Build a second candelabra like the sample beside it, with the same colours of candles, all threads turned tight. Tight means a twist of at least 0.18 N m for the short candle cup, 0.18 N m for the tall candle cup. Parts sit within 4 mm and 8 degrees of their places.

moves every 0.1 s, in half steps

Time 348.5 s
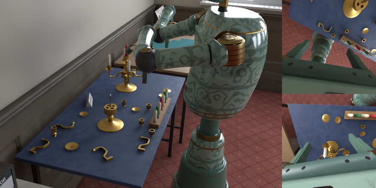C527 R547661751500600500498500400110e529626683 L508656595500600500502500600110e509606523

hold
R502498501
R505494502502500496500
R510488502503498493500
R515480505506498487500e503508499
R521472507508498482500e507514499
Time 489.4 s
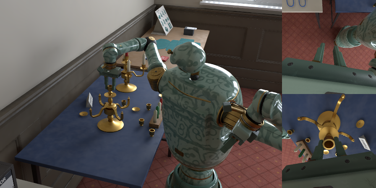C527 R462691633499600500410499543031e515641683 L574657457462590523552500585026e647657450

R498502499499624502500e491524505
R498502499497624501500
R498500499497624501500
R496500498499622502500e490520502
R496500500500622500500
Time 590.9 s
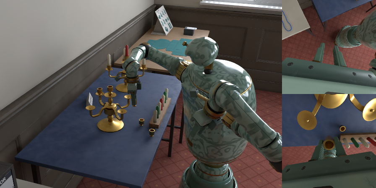C527 R495704616509600500501500600030e509652688 L554657477474590535580500560026e619656444

R432480445497436516500
R439486459497446516500
R462492478498468510500
R484496493
R497498501499498502500
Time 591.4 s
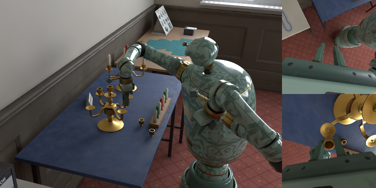C527 R485701609500600500470500595030e503646678 L554657477474590535580500560026e619656444

hold
R497502501
R486514496
R477526492
R481526494
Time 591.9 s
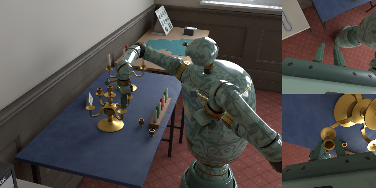C527 R481705608500600500470500595030e502648677 L554657477474590535580500560026e619656444

R488518497498500499500
R496512498
R500510500
hold
hold
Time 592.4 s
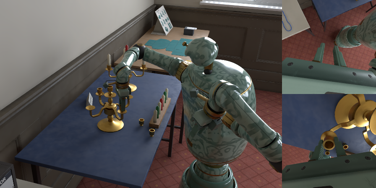C527 R480708607501600499470501595030e501649677 L554657477474590535580500560026e619656444

hold
R502500501
R502502501500508500500
R502502501500546500500
R501502503500590500500
R501502503500612500500
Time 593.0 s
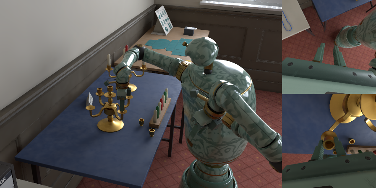C527 R480708607501600499512501599030e501651677 L554657477474590535580500560026e619656444

R501502503502618501500
R501502503502618501500
R501502503503618499500e498508499
R501502503503618499500
R503502503503618499500
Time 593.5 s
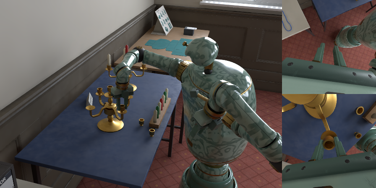C527 R480708607500600499592500539030e500654677 L554657477474590535580500560026e619656444

R503502503503618499500
R503502503503618499500
R503502503503618499500
R503502503501610498500
R504502502501580498500
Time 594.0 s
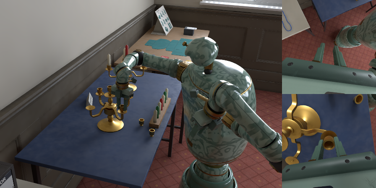C527 R480708608500600499582500443030e500659677 L554657477474590535580500560026e619656444

R504502502501544498500
R504502502501522498500e498520499
R504502502501514498500e497532497
hold
R504502502499502497500
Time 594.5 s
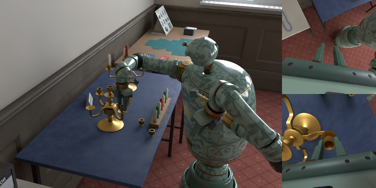C527 R480708608500600500571500430030e499664676 L554657477474590535580500560026e619656444

hold
hold
R504502502501498498513
hold
hold
R500498500498500499500
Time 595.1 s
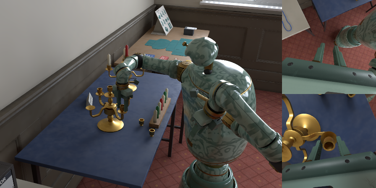C527 R481708608501600500571499430043e499664676 L554657477474590535580500560026e619656444

R500498500498474499500
R500500500498430499500
R500500500500396500500
R500498500499384502500
R500498500497382501500
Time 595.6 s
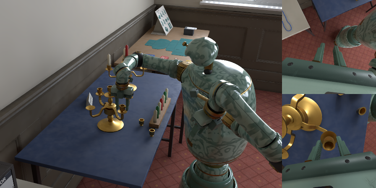C527 R480708608501600500599499487043e500661676 L554657477474590535580500560026e619656444

R500498500498384499500
R500498500500384500500
R500498500500382500500
R500500500498382499500
R500500500498384499500
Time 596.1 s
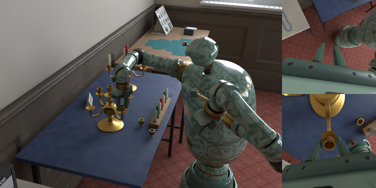C527 R480708608501600500560499580043e500657676 L554657477474590535580500560026e619656444

R500498500497382501500
R502498501497382501500
R501498503500382500500
R500500500500382500500
R500498500498384499500
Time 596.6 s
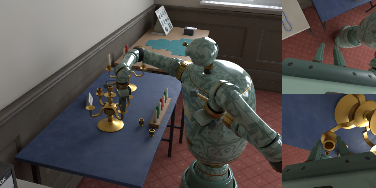C527 R480708608501600500460500591043e500653677 L554657477474590535580500560026e619656444

R500498500498384499500
R502498501498384499500e503482499
R500500500498382499500
R500500500498382499500
R500498500497382501500
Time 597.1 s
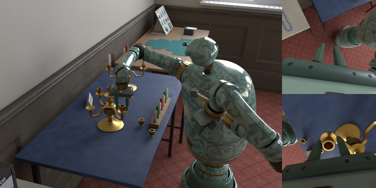C527 R480708607501600499400501510043e501649676 L554657477474590535580500560026e619656444

R502498501497384501500
R502498501500384500500
R502500501500382500500
R500500500498384499500
R499500502498382499500e503484499
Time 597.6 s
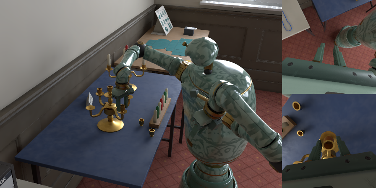C527 R480708607501600499443500418043e501647676 L554657477474590535580500560026e619656444

R501498503500382500500
R500498500500382500500
R502498501498384499500
R502500501498408499500
R500498500500452500500
